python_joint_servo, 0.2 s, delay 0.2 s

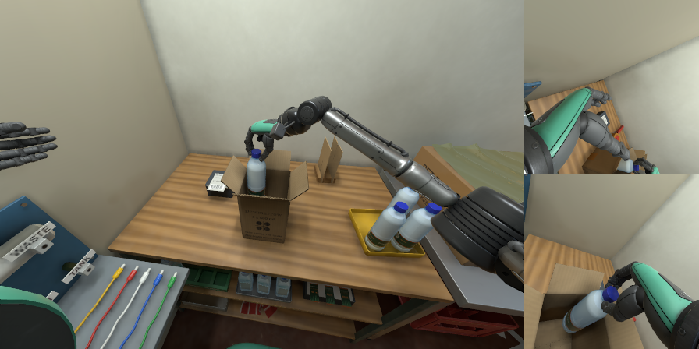R joints 72 19 -62 84 73 -56 -3, 543 98 315, 12 24 -96, 48 83 26, 23, tips 15 26 124, 23 64 125, 7 64 125, -10 43 56, -22 42 51. L joints -2 32 71 127 79 -92 87, 330 482 463, 75 -66 -7, -58 -70 43, 96, tips 15 12 123, 21 -106 124, 4 -106 125, -13 -107 122, -28 -104 102. Torso joints 385. Base. Head 8 38. Camera 94 13 604, 77 12 -63, 15 -99 0
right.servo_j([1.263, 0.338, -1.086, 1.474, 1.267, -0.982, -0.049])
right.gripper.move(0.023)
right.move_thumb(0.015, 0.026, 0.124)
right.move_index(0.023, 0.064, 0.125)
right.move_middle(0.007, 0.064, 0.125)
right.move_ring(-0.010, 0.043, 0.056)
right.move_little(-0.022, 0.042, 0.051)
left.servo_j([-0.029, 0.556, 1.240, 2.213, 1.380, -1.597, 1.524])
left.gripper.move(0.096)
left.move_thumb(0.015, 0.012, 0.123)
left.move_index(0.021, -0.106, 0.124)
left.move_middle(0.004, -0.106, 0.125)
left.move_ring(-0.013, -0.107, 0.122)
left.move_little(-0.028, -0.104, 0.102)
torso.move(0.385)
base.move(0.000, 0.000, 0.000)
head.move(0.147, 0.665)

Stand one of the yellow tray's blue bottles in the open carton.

right.servo_j([1.130, 0.354, -1.139, 1.468, 1.188, -0.848, -0.091])
right.gripper.move(0.008)
right.move_thumb(0.018, 0.058, 0.112)
right.move_index(0.022, 0.049, 0.120)
right.move_middle(0.006, 0.051, 0.120)
left.servo_j([-0.029, 0.556, 1.243, 2.214, 1.381, -1.599, 1.525])
